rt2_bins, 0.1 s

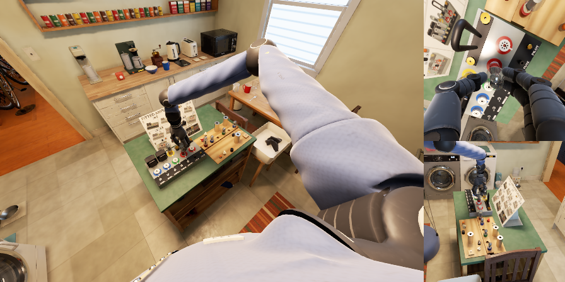R 775 3 1001, 0 -2 -100, -72 -69 1, 28, tips 0 -26 176, 15 25 178, -15 25 178. Base. Head -17 49. Camera 150 -11 1735, 62 -20 -76, -29 -96 1

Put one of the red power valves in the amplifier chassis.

0 128 128 127 128 128 128 232 128 128 128 128 128 128 128 128 128 128 128 128 128 128
